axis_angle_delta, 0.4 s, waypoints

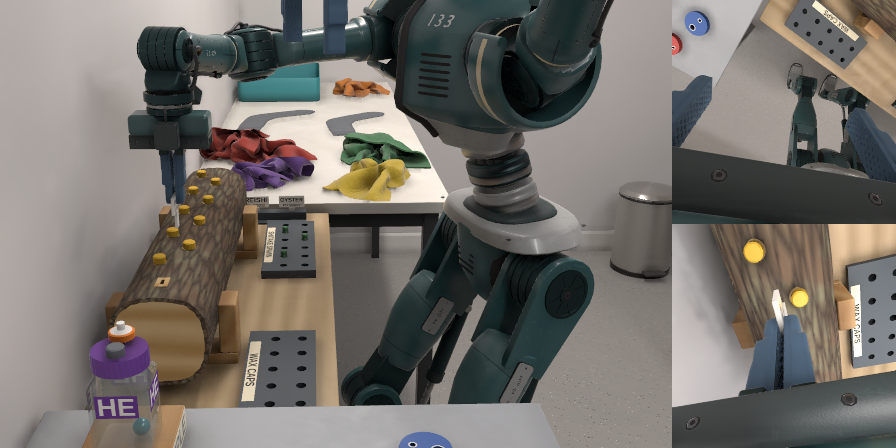R 533 43 230, 1 0 -100, -95 30 -1, 3. L 416 346 482, 0 0 -100, 6 -100 0, 110. Base. Camera 668 1143 571, -31 -89 -34, -94 33 0

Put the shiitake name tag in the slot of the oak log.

right position: 0.0 0.0 0.0; rotation: -0.53 0.46 0.71 0.1; gripper: 0.0
left position: 0.0 0.1 0.0
base: 0.9 3.0 0.0
